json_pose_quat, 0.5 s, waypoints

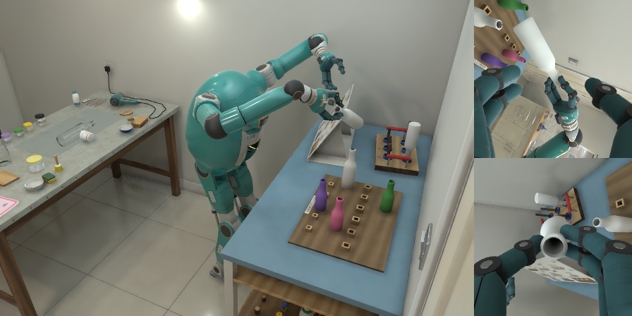R 584 -93 400, 44 76 -49, 4 -56 -83, 16, tips 0 -17 145, 12 16 146, -12 17 146. L 486 98 443, 73 -57 -39, 42 -8 90, 71, tips 0 45 146, 12 -43 146, -12 -44 147. Base. Camera 1109 -1456 1037, -51 69 -51, 81 59 -1
{"right": {"position": [0.584, -0.093, 0.400], "rotation": [0.461, -0.858, 0.087, -0.209], "gripper": 0.016, "thumb": [0.000, -0.017, 0.145], "index": [0.012, 0.016, 0.146], "middle": [-0.012, 0.017, 0.146]}, "left": {"position": [0.486, 0.098, 0.443], "rotation": [0.519, 0.709, 0.437, 0.192], "gripper": 0.071, "thumb": [0.000, 0.045, 0.146], "index": [0.012, -0.043, 0.146], "middle": [-0.012, -0.044, 0.147]}, "base": [0.000, 0.000, 0.000]}

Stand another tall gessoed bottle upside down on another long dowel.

{"right": {"position": [0.516, -0.082, 0.418], "rotation": [0.659, -0.718, 0.176, -0.138], "gripper": 0.001, "thumb": [0.000, 0.005, 0.135], "index": [0.012, 0.001, 0.140], "middle": [-0.012, -0.001, 0.139]}, "left": {"position": [0.487, 0.093, 0.443], "rotation": [0.529, 0.697, 0.449, 0.181]}}
